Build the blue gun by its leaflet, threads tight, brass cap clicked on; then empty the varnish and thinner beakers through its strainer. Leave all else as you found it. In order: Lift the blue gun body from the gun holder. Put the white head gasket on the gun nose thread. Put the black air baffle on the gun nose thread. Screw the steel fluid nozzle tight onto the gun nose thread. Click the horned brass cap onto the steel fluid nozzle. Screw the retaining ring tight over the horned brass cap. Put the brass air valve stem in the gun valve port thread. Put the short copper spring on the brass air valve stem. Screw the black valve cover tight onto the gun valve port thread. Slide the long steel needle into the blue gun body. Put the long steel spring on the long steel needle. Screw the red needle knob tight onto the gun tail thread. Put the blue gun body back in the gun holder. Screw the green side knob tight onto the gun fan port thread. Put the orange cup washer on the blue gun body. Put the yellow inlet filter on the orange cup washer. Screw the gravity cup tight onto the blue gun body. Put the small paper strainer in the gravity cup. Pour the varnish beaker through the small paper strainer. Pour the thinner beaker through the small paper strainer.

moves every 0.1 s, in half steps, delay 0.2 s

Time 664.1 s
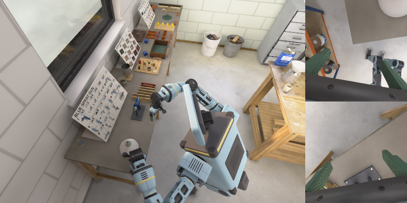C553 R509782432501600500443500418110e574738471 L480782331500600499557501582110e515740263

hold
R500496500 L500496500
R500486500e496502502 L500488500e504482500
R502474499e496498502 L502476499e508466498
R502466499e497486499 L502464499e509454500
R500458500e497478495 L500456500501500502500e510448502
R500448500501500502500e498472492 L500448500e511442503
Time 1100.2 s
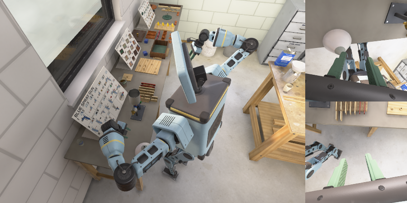C553 R572715523466594496488500599040e663666496 L463760373536590527528463588043e477699289

B466519570
B464520574
B462521577
B462522579
B461522581
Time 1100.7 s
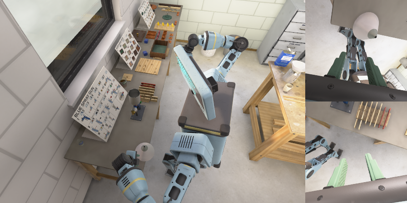C553 R549715497469594486459500591040e645666498 L489760321526589536501462593043e522699249

B460522582
B460522581
B461522580
B463521576
B464520573
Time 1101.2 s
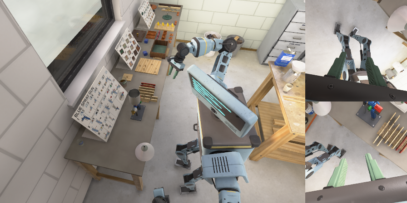C553 R535715468474594478436500577040e624666495 L526760282515589542475462589043e584699220

B466519570
B469518566
B472516559
B475515552
B478513545
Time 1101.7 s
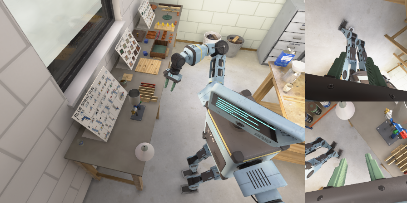C553 R529715436481594472417500556040e609666487 L572760255503589545451462579043e640699211

B482511538
B486509530
B490506521
B494503512
hold
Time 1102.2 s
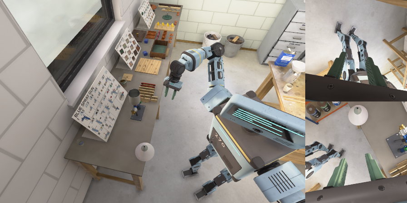C553 R530715422484594470411500546040e602666482 L593760247498589545443462573043e669699212

hold
hold
hold
hold
hold
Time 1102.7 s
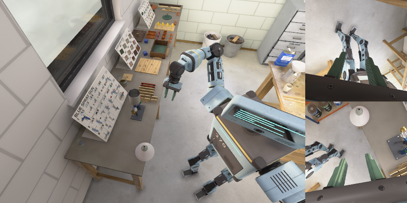C553 R529715422485594470411500546040e602666481 L594760247498590544442463573043e670699212

hold
hold
R499504498 L500504500
R497518499501500497500e497504490 L500520500501500497500e495512498
R495538498e497516481 L502540499e495542494
R496552497501500497500e502528478 L500552500501500497500e499574494
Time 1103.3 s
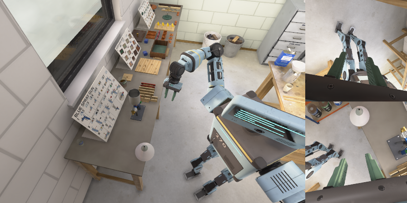C553 R529719422486594470411501546040e602666481 L594764247499589545442463572043e670699212

R502548499e514532479 L498548501e504588495
R505542502e518534482 L501542502e508606498
R504532503499500503500e520538483 L501532502e507630501
R504520503e522538482 L498520501499500503500e502630504
R503504501499500503500e518520486 Le499578503
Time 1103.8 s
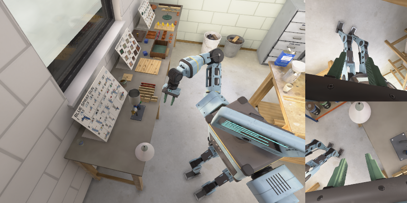C553 R529730422486594470411501546040e604675475 L594775247499589545441463572043e671726211

L500498500
hold
L500504500500502500500
L500502500
R499506503501496502488 L503500501500496500500
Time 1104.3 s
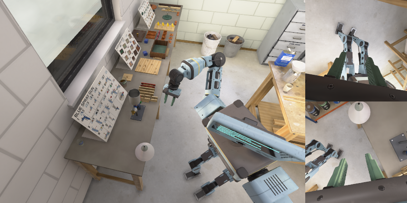C553 R529730422484594470411500546040e607677474 L594775247498590544442463573043e670736212

R490524516499488512500e498546530 L509498504501482502500
R481540528498480522500e502572544 L514498509500470504500
R477550530500474525500 L517496511500464504500
R480552526500472527500 L514496511501462502500
R481550516500474527500 L502502504504462503500
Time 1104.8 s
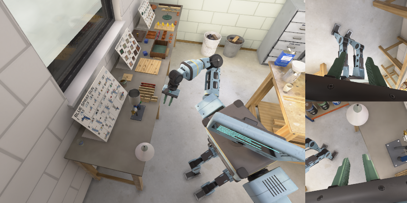C553 R525739427475590465406486531028e607688480 L597774249485589542428461558043e675751217

R481548512502474526500 L488506499505462504500
R483548507503474528500 L479506495505464504500
R486548503503476528500 L474506493506464503500
R488546502504476529500 L473506491507464505500
R487544498506476529500 L473506491508464507500
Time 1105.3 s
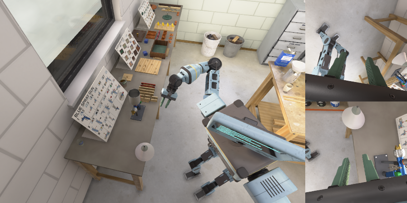C553 R521751429463583459408463510028e611699484 L593775248469587539415456530043e679760223

R488542495506478529500 L475506491510464506500
R490540494506478529500 L474506489512464505500
R491538491507478530500 L472506490513464507500
R493538490507478530500e506532503 L473506491514464509500
R494538488507478530500e505532504 L475504491514466509500
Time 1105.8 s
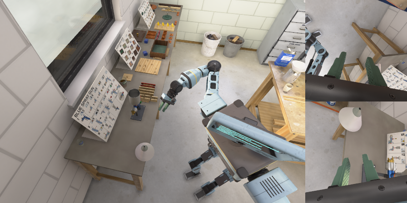C553 R518764428448572453424437486028e614706485 L585777245450580533414449492043e681767228

R492536489509480529500e500528504 L475504491514468509500
R494534488509482529500 L475504491515468508500
R494534488509482531500 L475504491518468509500
R495532487509482531500 L475504491517468511500
R494532485511482530500 L474504489519468510500
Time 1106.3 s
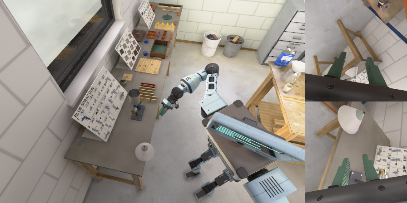C553 R516773424438559448450420468028e614714487 L578778243434571526426446459043e681774234

R494530485512484532500 L475504491519470510500
R494530485512484532500e490524507 L474504489519470510500
R497528486512484532500 L475504491522470511500
R497528486512486532500 L475504491523472513500
R498528483512488532500 L477504490523474513500e485540541
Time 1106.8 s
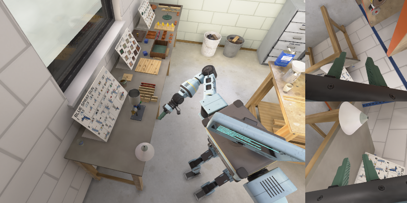C553 R514781420431546444478413455028e611721488 L572779240422560518445450433043e680783243

R498526483512488532500 L477502490524474512500
R498526483513488534500 L477502490524474512500
R498528483515490533500 L474502489525474514500
R498526483515492533500 L475504491525476514500
R501522484512492532500e487530498 L477502491523478515500
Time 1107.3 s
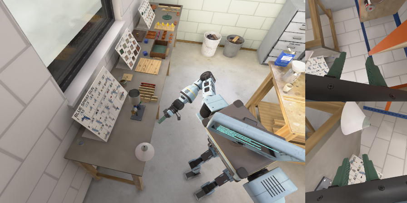C553 R514788416425531441511418443028e613737487 L565779237412547510470462412043e675793254

R501514484508492525500e441478517 L483502493520484512500
R498512492508496516500e412444521 L488502495514488509500
R497514495509498513500e408448514 L490504494513490507500
R499512494507498514500e412462505 L491502496513492507500
R499512489507498519500e402474497 L487500493514490511500
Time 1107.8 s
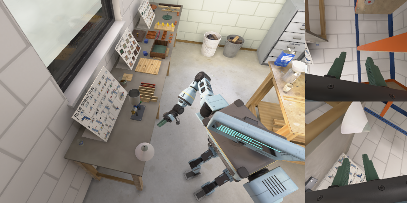C553 R513793413423519440532430437028e597733489 L561780235407535503488478403043e671799263

R497516486512498528500e380482486 L480498492521484514500
R499522485515498533500e371496477 L477502491526482516500
R501526484515498533500e379516466 L477504491527484517500
R500520482516500535500 L485500492521488514500
R500518482516500535500 L494500497
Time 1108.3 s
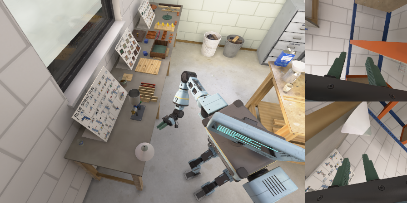C553 R513799409421505439550449430028e567730485 L556780233403522496503498400043e665804273

R498520483516502535500e432542461 L499500498
R500520482516504535500e452550464
R502522483515504533500e465552468
R501520484515506533500e476550472
R500520482518506534500e484552474
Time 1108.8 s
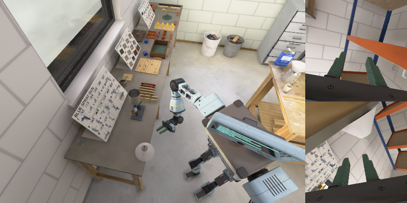C553 R513804404420489441560479423028e550742475 L555780232402521495505500400043e663804275

R501518484518508534500e493550479
R501520484517510532500e494550476
R502520486517510532500
R502520483517512532500
R502520483516512530500e500548473
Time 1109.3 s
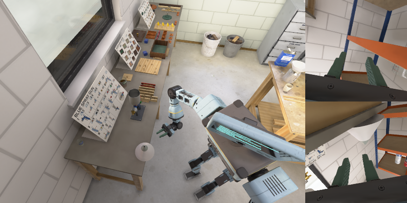C553 R514810400422473444555511417028e547755467 L555780232402521495505500400043e663804275

R501518484517514529500e506546477
R502518486517516529500
R502518483516516530500
R502518483516516530500e514546475
R501518484517518527500e523546479
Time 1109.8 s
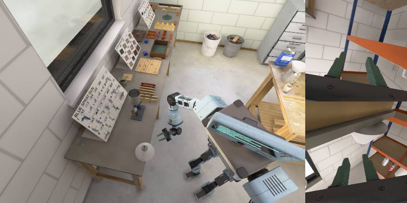C553 R514815395424458450536538415028e547768459 L555780232402521495505500400043e663804275

R502520486517520527500e526544480
R502518486517520527500e529546478
R502518486516522526500e532546479
R502518486516522526500e535544477
R502518486516522526500e538544473
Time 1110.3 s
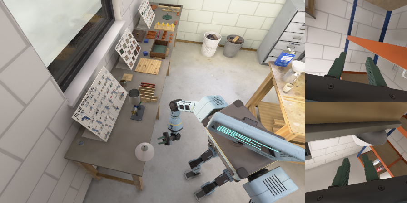C553 R514819391427447456510555417028e555780454 L555780232402521495505500400043e663804275

R502516486515524524500e536542470
R501518484514526522500e537544467
R501514488511520517500e529534474
R500506496506510508500e516516487
R500500500501502502500
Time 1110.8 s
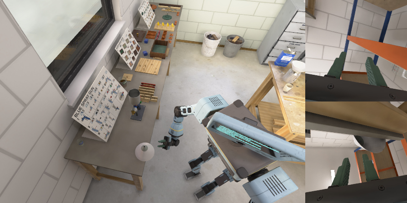C553 R515824387431437464480564426028e564792446 L555780232402521495505500400043e663805275

hold
hold
R499506494506512511500e513516482
R500514487512522519500
R501518484513526520500e529534451
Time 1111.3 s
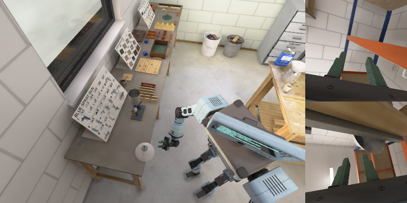C553 R515825387433434466471565430028e566793444 L555780232402521495505500400043e663804275

R499514485513528520500e529532447
R502516486513530520500e526530441
R499514485513530520500e517528437
R499514485514532518500e515524434
R496512484511532517500e508518428
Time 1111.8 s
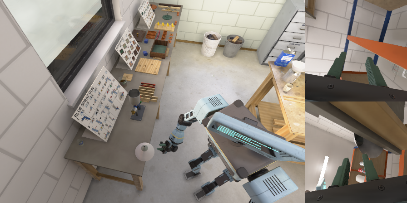C553 R515828383438426474445565448028e572802429 L555780232402521495505500400043e663805275

R493510483511532517500e496512423
R492504484511530517500e487506428
R487490489509528513500e486500451
R484482490507522510500e488496481
R483476493503512505500
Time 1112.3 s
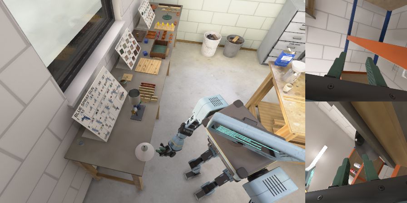C553 R513829378444419484423559476028e571805411 L555780232402521495505500400043e663805275

R485478497501504502500
R490486498
R497496499
hold
hold
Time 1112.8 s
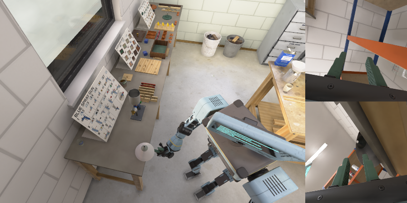C553 R510825378444418485421558479028e570804414 L555780232402521495505500400043e663804275

R493488495
R485478492
R482474491
R483474493
R483474493
R482476496
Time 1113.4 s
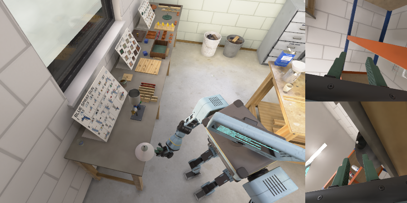C553 R507821376444418485421558479028e569803419 L555780232402521495505500400043e663804275

R482476496
R485476497
R485476497
R487480496
R492488497
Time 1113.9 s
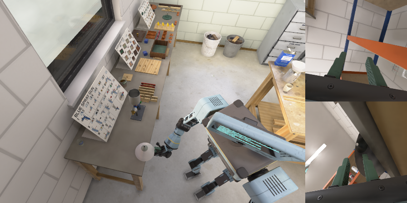C553 R502813375444418485421558479028e567802423 L555780232402521495505500400043e663804275

R497496499
hold
hold
R500500500500500500497
hold
R500500500500500500497
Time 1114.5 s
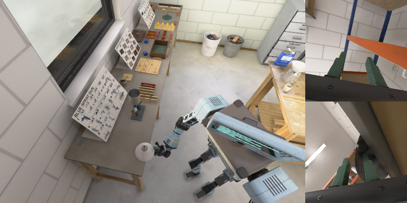C553 R501812374444418485421558479028e567801424 L555780232402521495505500400043e663804275

hold
R500500500500500500497
hold
R500500500500500500497
hold
